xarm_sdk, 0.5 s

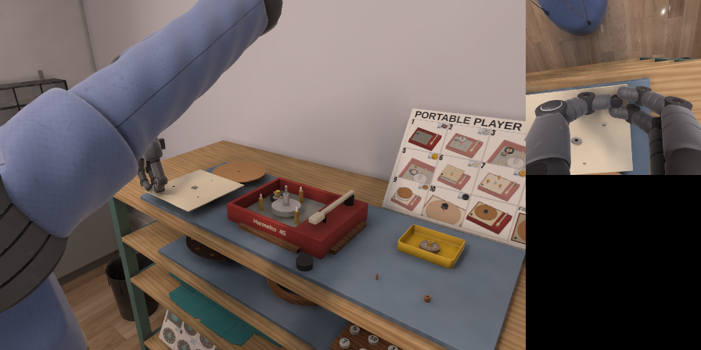R 570 254 49, 0 0 -100, 20 98 0, 1, tips 0 -14 157, 15 14 159, -15 4 157. Base. Camera 29 -657 506, 69 61 -39, 65 -76 -3
arm.set_servo_cartesian([569.6, 254.4, 49.1, -179.9, -0.1, 168.6])
arm.set_gripper_position(3)
arm.move_thumb(0.0, -13.9, 157.3)
arm.move_index(15.2, 14.3, 159.0)
arm.move_middle(-15.2, 4.0, 157.0)
base.move(0.0, 0.0, 0.0)

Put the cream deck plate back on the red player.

arm.set_servo_cartesian([569.9, 254.2, 53.3, -178.0, 3.5, 168.6])
arm.set_gripper_position(1)
arm.move_thumb(0.0, -5.9, 154.3)
arm.move_index(15.2, 4.5, 155.3)
arm.move_middle(-15.2, 2.9, 158.2)
